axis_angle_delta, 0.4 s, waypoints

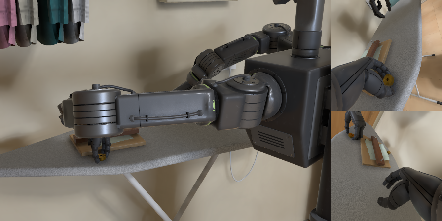R 475 5 961, 0 0 -100, 87 49 0, 30, tips 13 18 104, 20 60 105, 6 60 105, -8 34 55, -18 33 50. L 498 301 892, 0 0 -100, -46 89 0, 29, tips 13 -19 104, 20 -61 105, 5 -60 105, -8 -34 55, -18 -33 50. Base. Camera -429 895 1405, 70 -64 -32, -68 -74 0

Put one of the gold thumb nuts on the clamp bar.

right position: 0.0 0.0 0.0; gripper: 3.0; thumb: 0.0 0.0 0.0; index: 0.0 0.1 0.0; middle: 0.0 0.0 0.0; ring: -0.1 0.0 0.0; little: 0.1 0.0 0.0
left position: 0.0 0.0 0.0; gripper: 2.0; thumb: 0.0 -0.3 0.0; index: 0.0 0.7 0.0; middle: 0.0 0.5 0.0; ring: -0.1 0.0 0.0; little: 0.1 0.0 0.0
base: 0.0 0.0 0.0
